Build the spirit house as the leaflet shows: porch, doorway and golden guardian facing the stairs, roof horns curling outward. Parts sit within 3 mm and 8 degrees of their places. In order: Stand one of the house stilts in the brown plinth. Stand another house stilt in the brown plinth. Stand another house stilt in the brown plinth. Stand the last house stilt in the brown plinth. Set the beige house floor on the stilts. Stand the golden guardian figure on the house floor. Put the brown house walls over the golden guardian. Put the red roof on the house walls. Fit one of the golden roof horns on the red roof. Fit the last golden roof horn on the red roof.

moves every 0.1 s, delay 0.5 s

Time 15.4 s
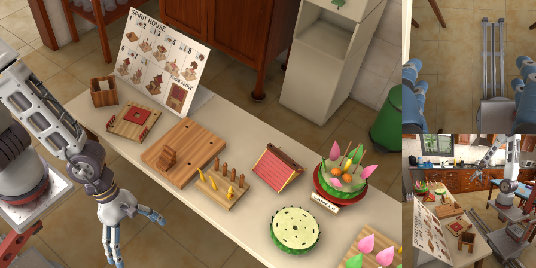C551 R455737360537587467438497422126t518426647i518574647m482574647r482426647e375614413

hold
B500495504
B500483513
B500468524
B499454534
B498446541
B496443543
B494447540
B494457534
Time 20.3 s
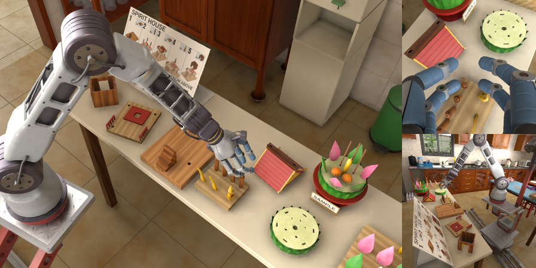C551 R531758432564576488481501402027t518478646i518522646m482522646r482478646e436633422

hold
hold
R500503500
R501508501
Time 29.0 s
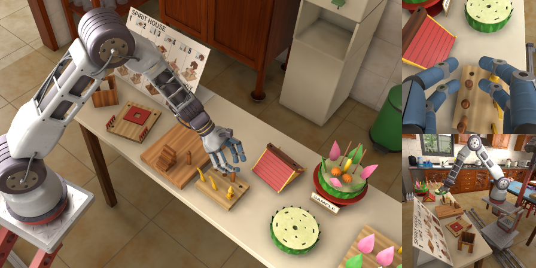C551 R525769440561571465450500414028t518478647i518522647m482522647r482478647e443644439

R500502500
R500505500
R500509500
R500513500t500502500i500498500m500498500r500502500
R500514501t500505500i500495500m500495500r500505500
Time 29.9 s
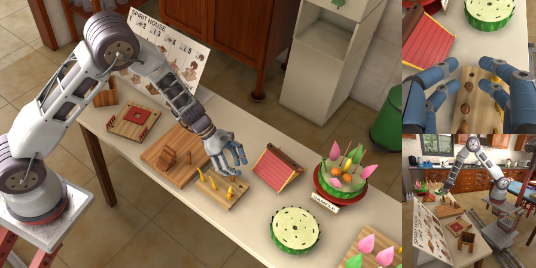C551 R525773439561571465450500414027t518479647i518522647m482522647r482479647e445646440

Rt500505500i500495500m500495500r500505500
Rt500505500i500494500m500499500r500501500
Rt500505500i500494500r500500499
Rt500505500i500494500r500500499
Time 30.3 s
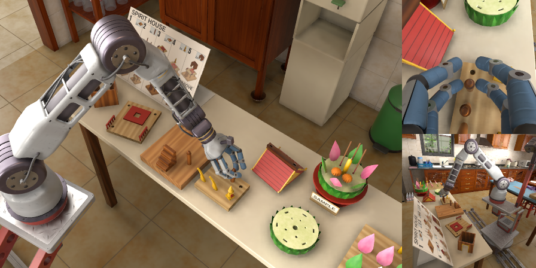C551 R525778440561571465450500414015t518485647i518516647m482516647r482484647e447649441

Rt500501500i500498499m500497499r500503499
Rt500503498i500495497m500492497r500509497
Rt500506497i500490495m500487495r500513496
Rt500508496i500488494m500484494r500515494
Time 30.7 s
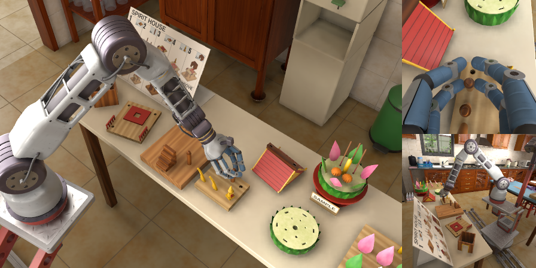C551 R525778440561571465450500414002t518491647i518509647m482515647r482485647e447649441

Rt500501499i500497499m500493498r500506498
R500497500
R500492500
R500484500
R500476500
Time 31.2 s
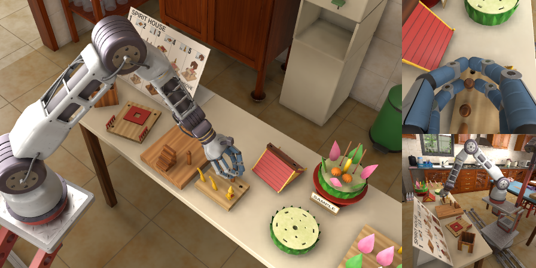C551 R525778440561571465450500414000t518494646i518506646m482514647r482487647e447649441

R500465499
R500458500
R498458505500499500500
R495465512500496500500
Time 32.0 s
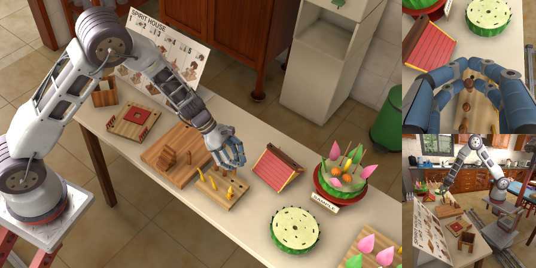C551 R525760440561571465450500413000t518493646i518506646m482514647r482486647e436637436

R480523547500483500500
R479522546500483500500
R481522542500484500500
R484521535501486500500
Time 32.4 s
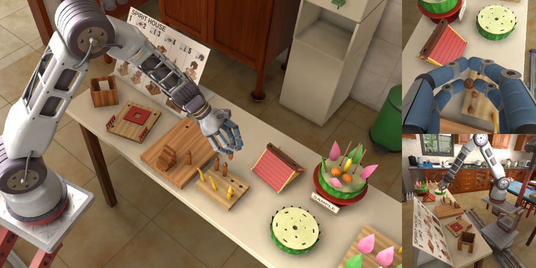C551 R521754451565571474462500407000t518493646i518506646m482514647r482486647e430634439

R489519525501490500500
R493514514501494500500
R497508506
hold
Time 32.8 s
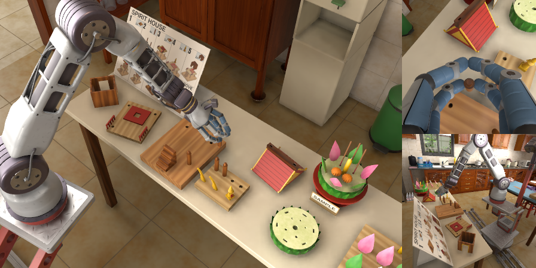C551 R512763471570571490487499401000t518493646i518506646m482514647r482486647e430638448

hold
hold
hold
R500501500
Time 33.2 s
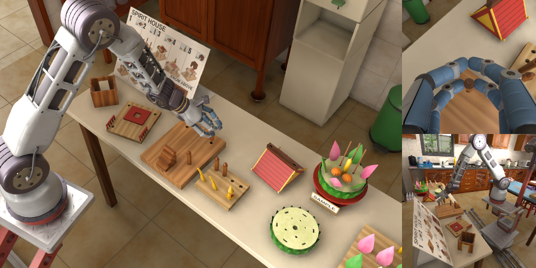C551 R508771481571571500499500400000t518493646i518506646m482514647r482486647e431641453

R500503500499500500500
R501505500
R501506500
R500505500
R500505500
R500505500
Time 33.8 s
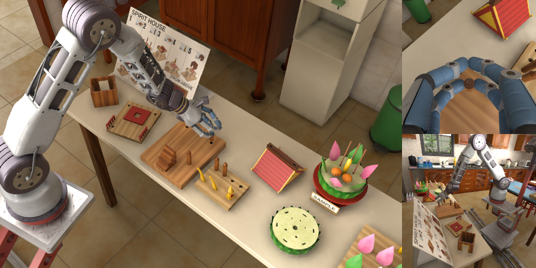C551 R508771481570571500499500400000t518493646i518506646m482514647r482486647e431642453

R500506500
R500505500
R500505500
R500503500
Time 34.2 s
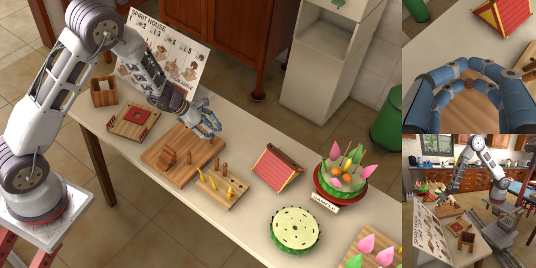C551 R508773481571571499499500400000t518493646i518506646m482514647r482486647e433644454

R500502500
hold
hold
hold
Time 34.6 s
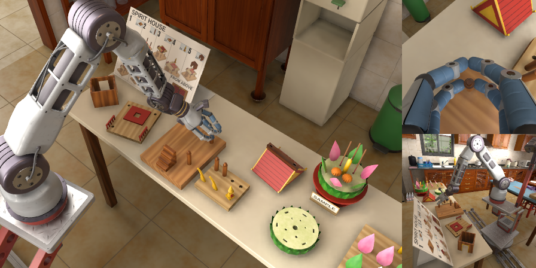C551 R508776481570571499499500400000t518493646i518506646m482514647r482486647e434645455

hold
hold
hold
hold
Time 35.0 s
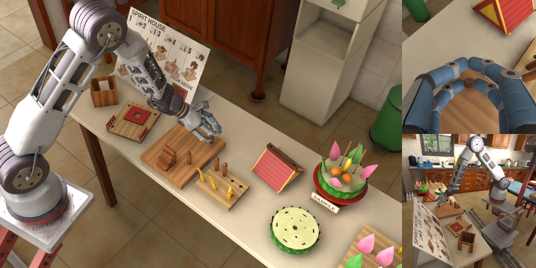C551 R508777481570571499499500400000t518493646i518506646m482514647r482486647e434645455

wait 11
Rt500499500i500500499m500496498r500504498
Rt500493500i500507500m500501499r500499499
Rt500489501i500513501m500505500r500495500
Rt500489501i500513501m500506500r500494500
Rm500505500
R500497500
R500492500r500499500
R500484500
R501478499t500499500i500501500m500501500r500499500
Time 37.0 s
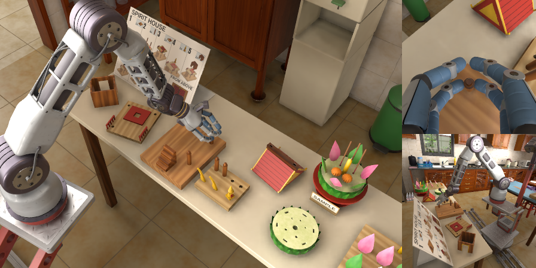C551 R508777481570571499499500400014t518484647i518514646m482516647r482483646e434645455

R502475494500503500500t500498500i500502500m500502500r500498500
R504476487500506500500
R507484477500510500500
R510494468500514500500
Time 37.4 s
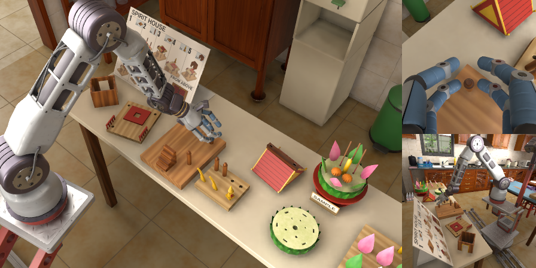C551 R508774481571571499499500400024t518480647i518520646m482520647r482480647e432643454

R512502462500517500500
R513505459500518500500
R513506459500518500500
R513506461500517500500
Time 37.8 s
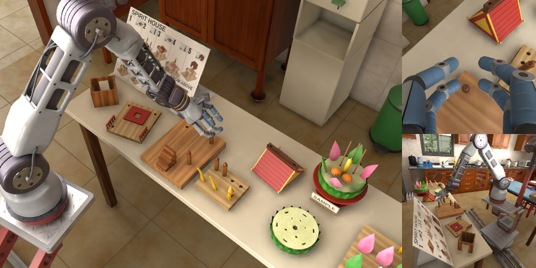C551 R509764477570571495493500400028t518478647i518522646m482522647r482478647e429637449

R510508467500515500500
R508510474500512500500
R504509484500507500500
R502507492500503500500
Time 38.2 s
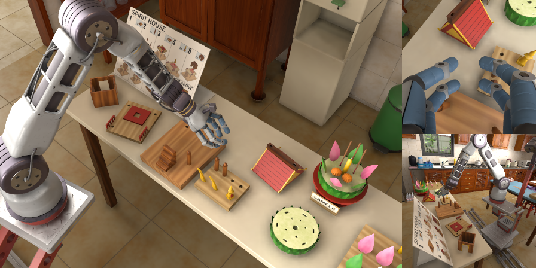C551 R514765460567571478469500405028t518478647i518522646m482522647r482478647e433639445

R501504498
hold
hold
hold
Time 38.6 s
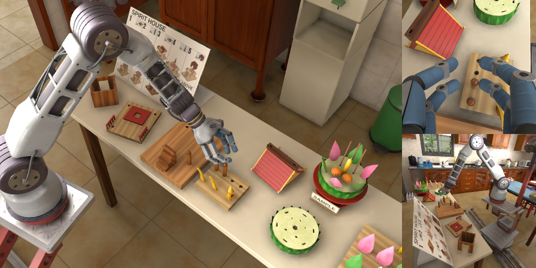C551 R518768446561571466451501413028t518478647i518522646m482522647r482478647e439642443

R500503500
R500507500t500503500i500499500m500498500r500502500
R500513500t500506500i500495500m500495500r500505500
R500516501t500506500m500495500
R500516501t500506500i500495500m500495500r500505500
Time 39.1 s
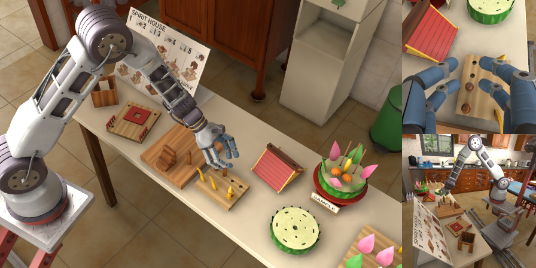C551 R518770445561571465450501414028t518478647i518522646m482522647r482478647e440643443

R500512501t500506500i500495500m500494500r500505500
R499508500t500506500i500495500m500495500r500505500
Rt500506500i500495500m500494500r500505500
R500500500t500506500i500495500m500499500r500501500
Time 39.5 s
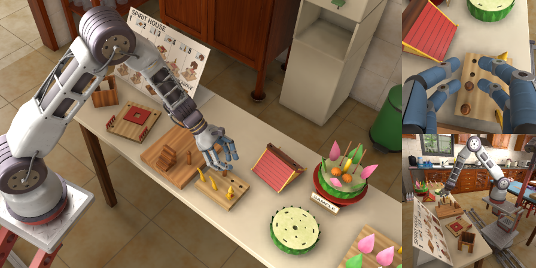C551 R518774445561571465450501414022t518482647i518520647m482519647r482481647e441645444

Rt500506499i500495500m500500499r500500499
Ri500495500r500500499
Rt500502500i500495500
Rt500500499i500497500m500499500
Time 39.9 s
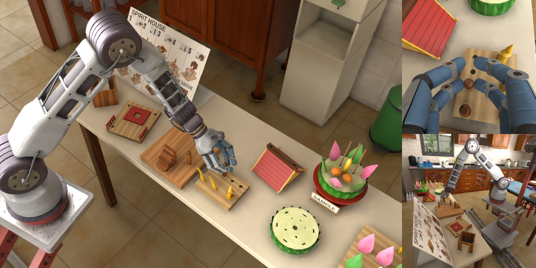C551 R518778445561571465450501414007t518490647i518513647m482514647r482485647e444648446

Rt500504498i500495497m500493498r500506498
Rt500504498m500494498
hold
R500497500i500496498
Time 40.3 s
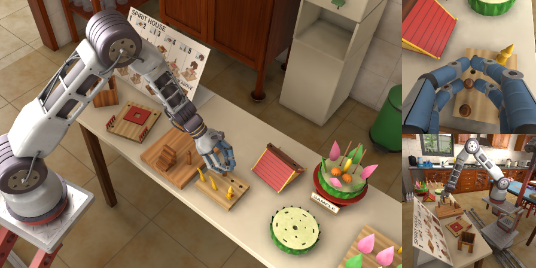C551 R518778445561571465450501414000t518495647i518509647m482515647r482485647e444648446

R500492500
R500484500
R500476500499501500500
R500466500
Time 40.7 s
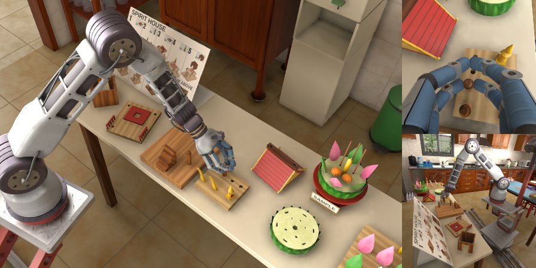C551 R518778445561571465450501414000t518495646i518508646m482513646r482485646e444648446

R499459501500500500500
R495457502500499500500
R489462506500498500500t500502499
R478476512500496500500
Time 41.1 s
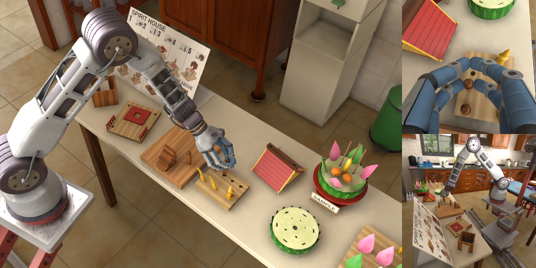C551 R518772445561571464449500414000t518496646i518508646m482513646r482485646e441644444

R468491518500494500500
R460503524500493500500
R455509526500492500500
R452512527500491500500
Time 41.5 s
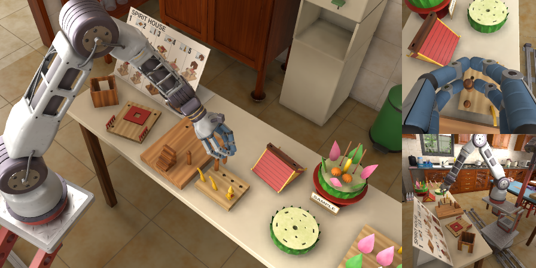C551 R517756446561571465450500413000t518496646i518508646m482513646r482485646e433636440

R452513527500491501500i500496498
R453513527500491501500
R453513526500491500500
R455515525500492500500
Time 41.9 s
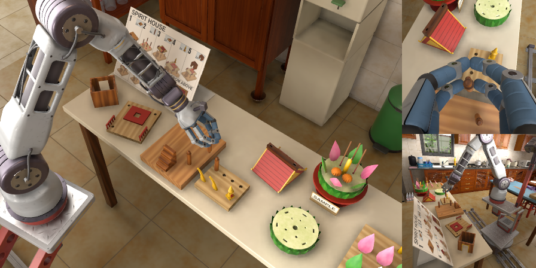C551 R500754456565571472460500408000t518495646i518508646m482513646r482485646e420629442

R460517523500493501500
R469520517500494501500
R479522512500496500500
R489519506500498500500
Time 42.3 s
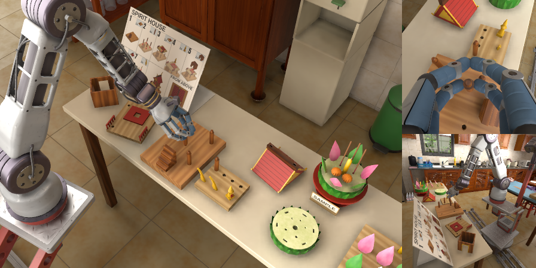C551 R480759468568571481473500404000t518495646i518508646m482513646r482485646e412628449

R496513502i500497499
R500507500
hold
hold
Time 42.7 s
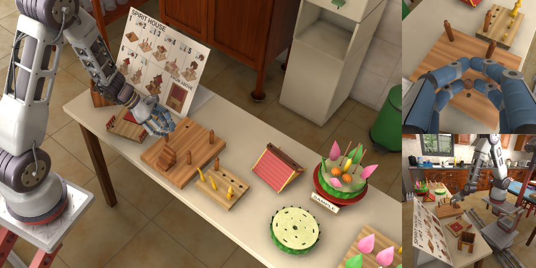C551 R466767476570571486481500402000t518495646i518508646m482513646r482485646e408633460

hold
hold
R500501499501500500500
R501503499
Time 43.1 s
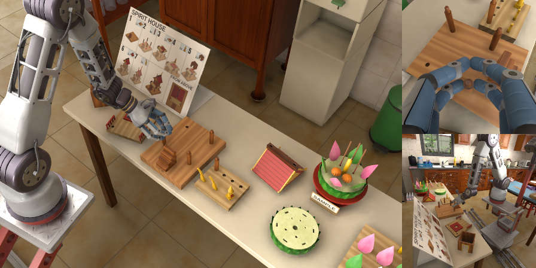C551 R465771476570571487482500402000t518495646i518508646m482513646r482485646e409635463

R501504499501500501500
R501505499
R500505499
R500506500
R500505501
R500505500
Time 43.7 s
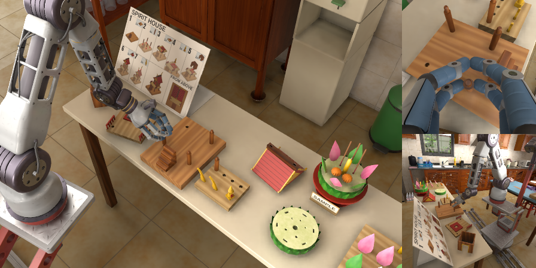C551 R465772476569571488482501402000t518495646i518508646m482513646r482485646e410636463

R500505500
R500505500
R500503500
R500501500i500496498
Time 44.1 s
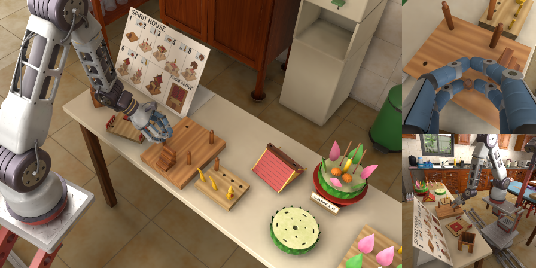C551 R465774476569571488482501402000t518495646i518508646m482513646r482485646e411637464

R500501500
hold
hold
Rt500500499i500498499m500496499r500504499
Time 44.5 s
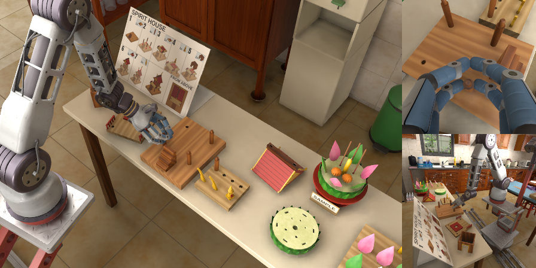C551 R465776476569571488482501402000t518495646i518508646m482513646r482485646e412639466

R500501500500500499500t500494500i500504500m500500499r500500499
Rt500487501i500510501m500505500r500496500
R500500500500500500500t500486501i500512501m500506500r500495500
Rm500506501r500495501
Rt500496500i500504500r500497500
R500497500m500501500r500499500
R501493500
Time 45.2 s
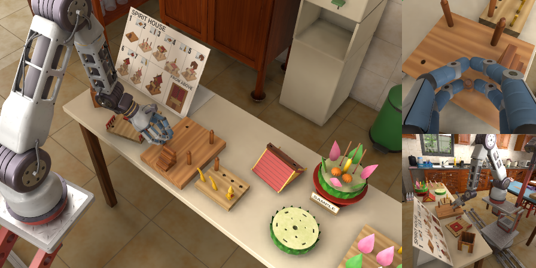C551 R465776476569571488482501402002t518492646i518510646m482514646r482485646e412639466

R505487498
R510482495t500499500i500502500m500502500r500499500
R520480489t500498500r500498500
R530481485
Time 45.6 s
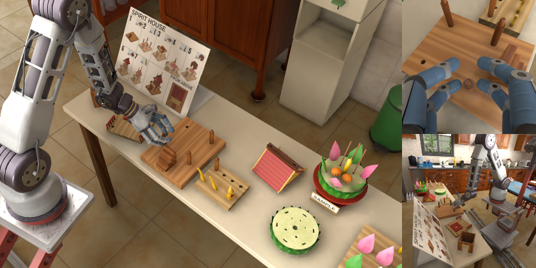C551 R465776476569571488482501402024t518480647i518520647m482520647r482480647e412639466

R540485480
R545488477
R547492475
R547496475499499499500
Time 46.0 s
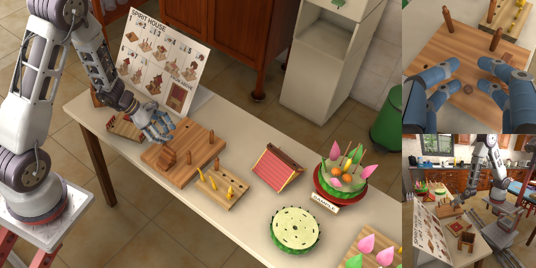C551 R467771475569571488482501402024t518480647i518520647m482520646r482480646e411635461

R547502476
R545506476
R538509479
R529511484
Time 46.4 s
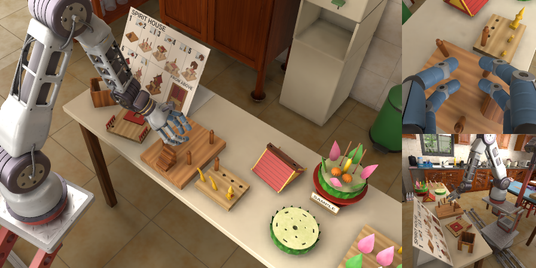C551 R486764466569571488482501402028t518478647i518522647m482522647r482478646e419631447

R518510491
R509508495
R503505499
hold
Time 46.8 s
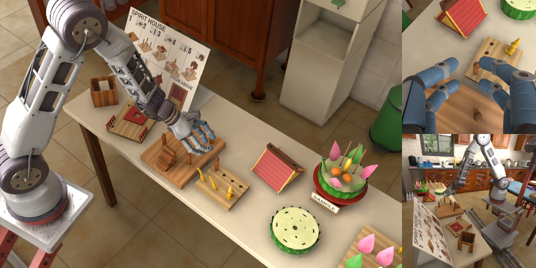C551 R505765455569571488482501402028t518478647i518522647m482522647r482478646e431635441

hold
hold
R500503500
R500507500t500502500i500498500m500498500r500502500
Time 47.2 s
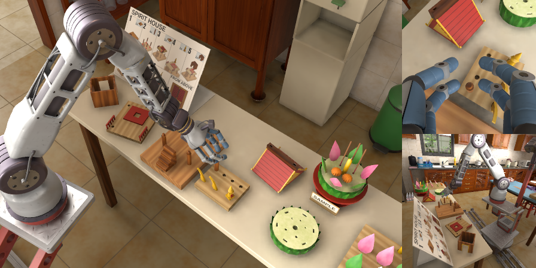C551 R512769452569571488483501402028t518478647i518522647m482522647r482478646e435638440

R500512501t500506500i500495500m500495500r500505500
R499516501i500495500
R499517500500500501500t500506500i500495500m500495500r500505500
R499513500t500506500i500495500m500495500r500505500
R500507500t500505500i500495500m500495500r500505500
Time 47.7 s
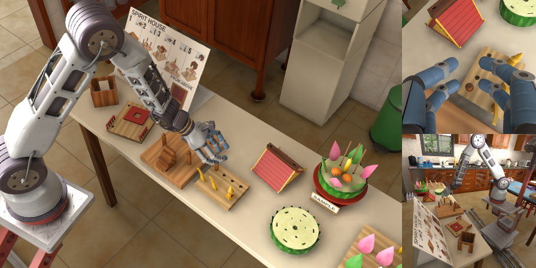C551 R512770452570571488482501402028t518478647i518522647m482522647r482478646e436638440

Rt500505500i500495500m500495500r500505500
Rt500505500i500495500m500499500r500500499
Rt500505500i500495500r500500499
Rt500505500i500495500m500500499
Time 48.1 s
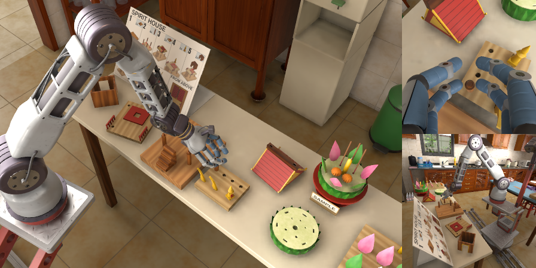C551 R512777452569571488482501402015t518485647i518516647m482516647r482483647e440643443

Ri500495500
Rt500502499i500497498m500494498r500504499
Rt500505497i500492496m500489497r500509497
Rt500503498i500496497m500493498r500505498
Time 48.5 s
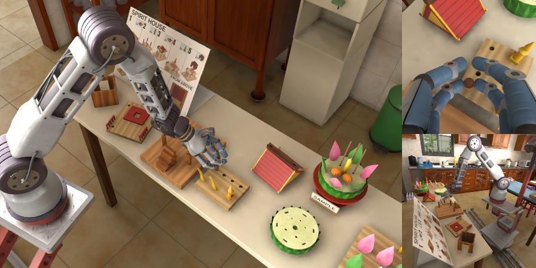C551 R512778452569571488482501402003t518492647i518511647m482515647r482485647e441644443

hold
R500497500
R500492500
R498486502
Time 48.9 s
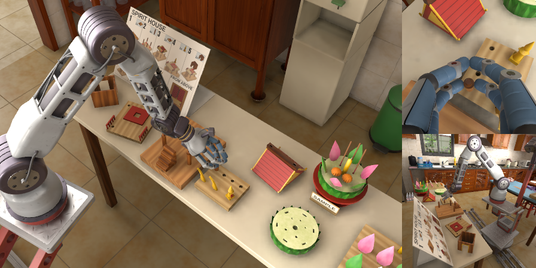C551 R512778452569571488482501402000t518494647i518508647m482515647r482485646e441644443

R496482506499499500500
R492483515499497500500
R486486526500495500500
R480491536500493500500
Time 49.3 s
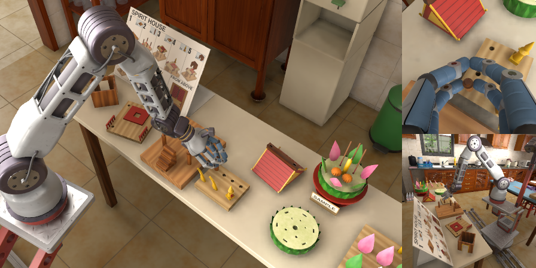C551 R512777452569571488482501402000t518495646i518508646m482513647r482485646e440643442

R476495544500491500500
R474499548500490500500
R473499549500489500500
R472499549500489500500
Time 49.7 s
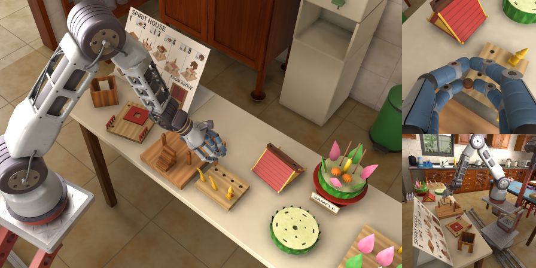C551 R509770456569571490485500401000t518495646i518508646m482513647r482485646e433638443

R473499548501490500500
R476502543501491500500
R480504536500492501500
R486506524500495501500
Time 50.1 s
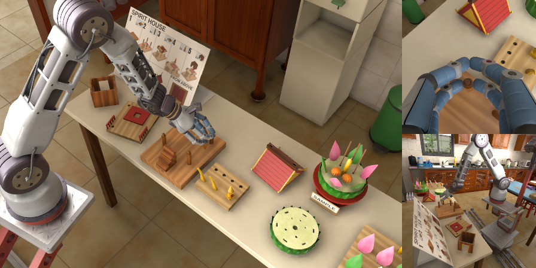C551 R499768476570571499499500400000t518495646i518508646m482513647r482485646e425637452

R492506514500497500500t500502499
R497505506
hold
hold
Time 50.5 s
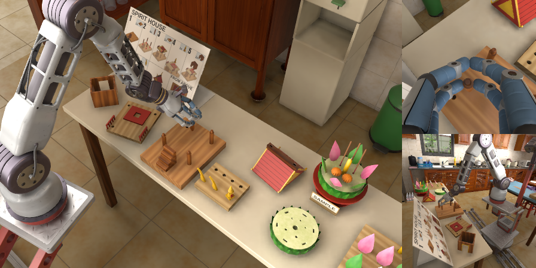C551 R489768493570571508511500401000t518495646i518508646m482513647r482484646e420637458

hold
hold
hold
R500502499501500500500
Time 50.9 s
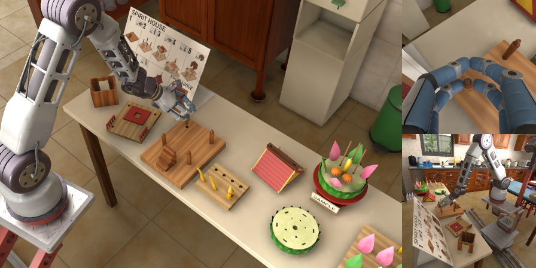C551 R485771501569571511517500401000t518495646i518508646m482513647r482484646e418639462

R501503499
R501505499501500500500
R500505499
R500505499
R500505500
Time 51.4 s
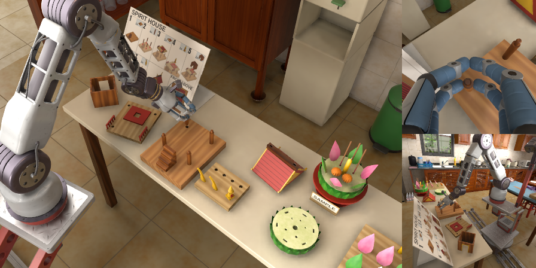C551 R485771500569571512517500401000t518495646i518508646m482513647r482484646e418639462

R500506501
R500506501
R500505500i500497499
R500504500
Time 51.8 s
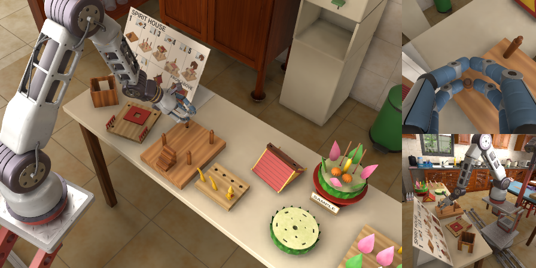C551 R485773500569571513517501401000t518495646i518508646m482513647r482484646e420641463

R500503500
hold
hold
hold
